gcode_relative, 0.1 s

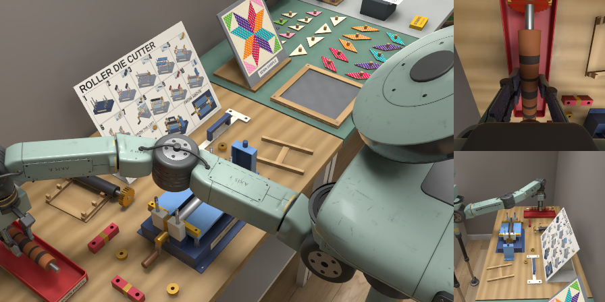R 844 306 82, 3 0 -100, -1 -100 0, 31. Base. Camera 59 607 1022, 42 -60 -68, -81 -58 1

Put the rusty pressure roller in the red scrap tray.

G91 G1 X0.3 Y0.3 Z-6.7 A0.0 B0.0 C0.0 S17.6
